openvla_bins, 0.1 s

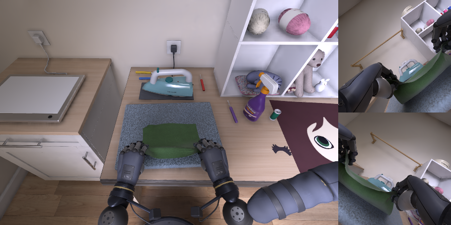R 104 127 574, -21 -20 96, -16 -96 -24, 0, tips 16 48 121, 23 58 126, 4 53 124, -13 50 122, -27 52 109. L -87 134 569, 14 -22 97, -11 97 23, 0, tips 17 -49 120, 21 -58 126, 4 -53 124, -13 -51 122, -27 -53 110. Base. Head 0 50. Camera 1367, 0 -64 -77

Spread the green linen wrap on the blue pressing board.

129 136 130 131 127 128 0 128 128 128 128 128 128 128 128 128 128 128 128 128 128 128 128 136 130 131 129 128 0 128 128 128 128 128 128 128 128 128 128 128 128 128 128 128 128 128 128 128 128
